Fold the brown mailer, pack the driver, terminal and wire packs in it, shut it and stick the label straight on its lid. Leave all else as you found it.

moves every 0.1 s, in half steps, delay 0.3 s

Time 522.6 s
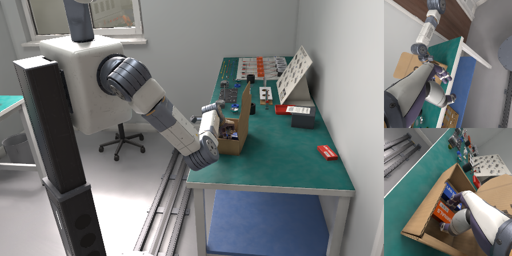C526 R527686584523597492534500594037t516520624i524571626m506572626r490543556l478542551e496640483 L448650603520597516436500576036t515479625i524428626m506427626r490460567l478461560e347592634

Rt500489499i500513499m500512499r500498504l500498504
Rt499492500i500510500m500510500r500499503l500499503
Rt499495500r500498507l501498506
Rt499500500i500501500m500503500r500500504
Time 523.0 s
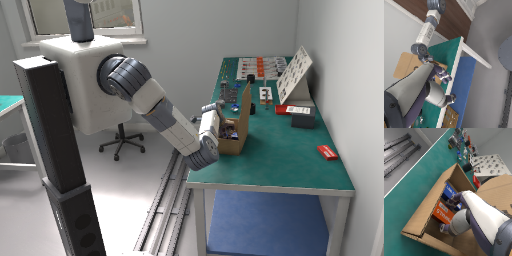C526 R527686584523597492534500594045t516516625i524575626m506576626r490543556l478542551e496640483 L448650603520597516436500576036t515479625i524428626m506427626r490460567l478461560e347592634

Rr500500504l500500503
Rr500500502l500500502
Rm501502500r500500502l500500502
hold
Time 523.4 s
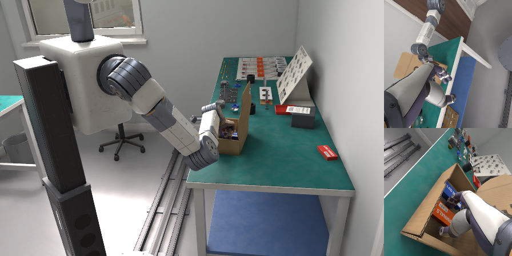C526 R527685584523597492534500594060t515509624i524584626m506584625r490541562l479539557e496640483 L448650603520597516436500576036t515479625i524428626m506427626r490460567l478461560e347592634

R500494500r500500502
R500484500m500501500r500499501
R500464500m500499500r500499501
R500446500l501499501
R498424498
R496414491500504500500
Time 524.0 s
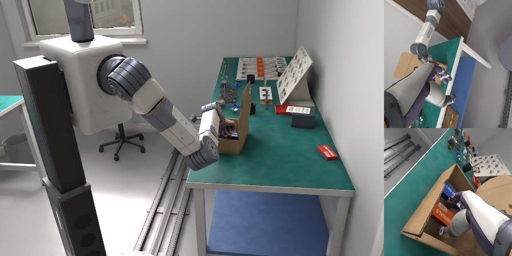C526 R527684583523597492534500594060t515510624i524584625m507585625r490541565l478540559e496640483 L448650603520597516436500576036t515479625i524428626m506427626r490460567l478461560e347592634

R488418476500512502500
R480436457498518502500
R469460437500526502500
R461480421500534502500e481518453
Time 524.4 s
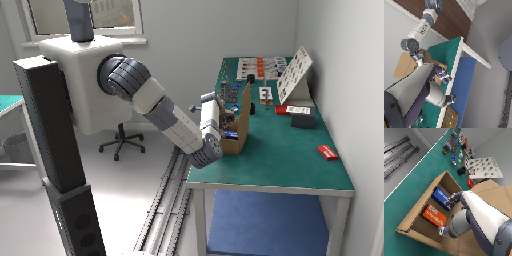C526 R527670583523597492534499594059t515510624i524584625m507584625r490540566l479539560e499637483 L448650603520597516436500576036t515479625i524428626m506427626r490460567l478461560e347592634

R455494410500540502500
R452498406500540502500
R451502404500542502500
R453502404498542502500
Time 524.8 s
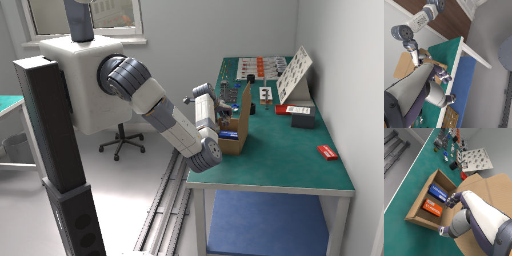C526 R521661571520597489550499587059t515510624i524584625m507584625r490540566l479539560e498639477 L448650603520597516436500576036t515479625i524428626m506427626r490460567l478461560e347592634

R462500406498540502500
R473500408498538502500
R499498416500534500500
R526496424500530500500e496492448
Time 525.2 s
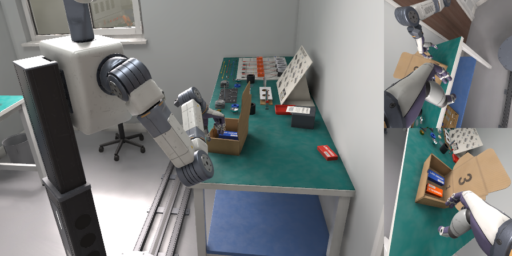C526 R511661553515598485572499569059t515510624i524584625m507584625r490540566l479539560e490644466 L448650603520597516436500576036t515479625i524428626m506427626r490460567l478461560e347592634

R560492433498524500500
R587490439498518500500
R600490444498516500500
R604488445500516500500
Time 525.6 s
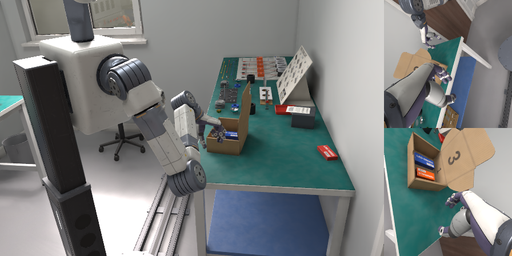C526 R510660536511598483586499551059t515510624i524584625m507584625r490540566l479539560e485645455 L448650603520597516436500576036t515479625i524428626m506427626r490460567l478461560e347592634

R605486447500516500500
R605486447500514500500e531466466
R604486445500514498500
R604488445500514498500
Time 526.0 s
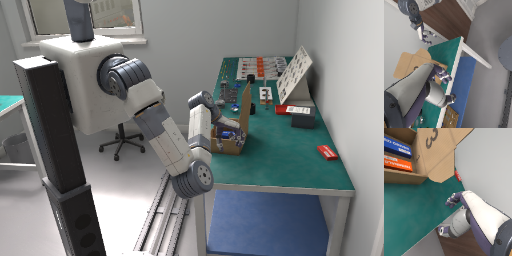C526 R528658523508598481592500539059t515510624i524584625m507584625r490540566l479539560e490640446 L448650603520597516436500576036t515479625i524428626m506427626r490460567l478461560e347592634

R604488445500516498500
R606486445500516500500
R604486445500516500500
R606486445500514498500
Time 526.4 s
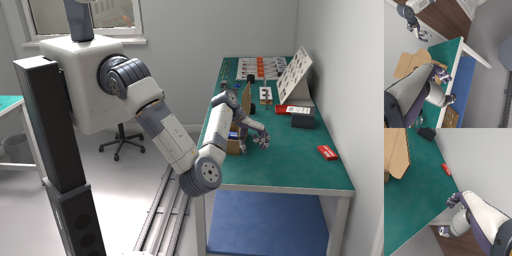C526 R549655512506598480595500530059t515510624i524584625m507584625r490540566l479539560e495634440 L448650603520597516436500576036t515479625i524428626m506427626r490460567l478461560e347591634

R605488447500514498500
R603486448500516498500
R592488452500514500500
R580490457500512500500
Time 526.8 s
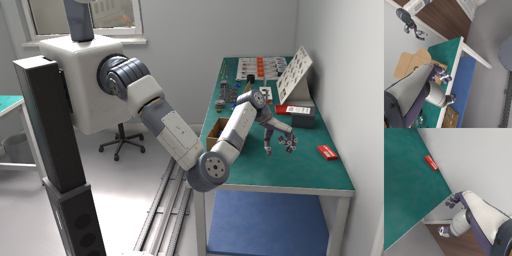C526 R570652501504598479598500520059t515510624i524584625m507584625r490540566l479539560e501629439 L448650603520597516436500576036t515479625i524428626m506427626r490460567l478461560e347591634

R556492469500508498500
R538494479500506498500
R519498492
hold
